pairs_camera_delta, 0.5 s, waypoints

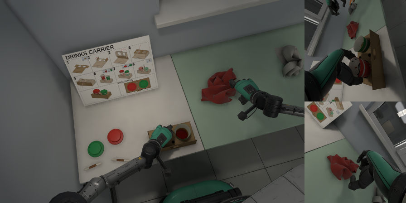R 379 -37 949, 9 15 99, -48 -86 17, 31, tips 16 15 107, 16 78 108, 6 43 74, -10 40 66, -21 39 60. L 41 162 961, -14 10 99, -73 66 -17, 65, tips 15 -7 124, 24 -87 125, 6 -87 125, -10 -43 56, -22 -42 51. Base. Camera 1035, -5 -42 -90

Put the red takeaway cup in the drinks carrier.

R: position x=+0 y=+0 z=+0 grip=-1 thumb thumb_x=+0 thumb_y=+0 thumb_z=+0 index index_x=+0 index_y=+0 index_z=+0 middle middle_x=+0 middle_y=+0 middle_z=+0 ring ring_x=+0 ring_y=+0 ring_z=+0 little little_x=+0 little_y=+0 little_z=+0 | L: position x=+1 y=+8 z=+17 rotation rx=+0.2 ry=+0.0 rz=+0.0 grip=-15 thumb thumb_x=+0 thumb_y=-12 thumb_z=-1 index index_x=-1 index_y=+6 index_z=+0 middle middle_x=+0 middle_y=+5 middle_z=+0 ring ring_x=+0 ring_y=+1 ring_z=+0 little little_x=+0 little_y=+0 little_z=+0 | base forward=+0 left=+0 turn_left=+0.0
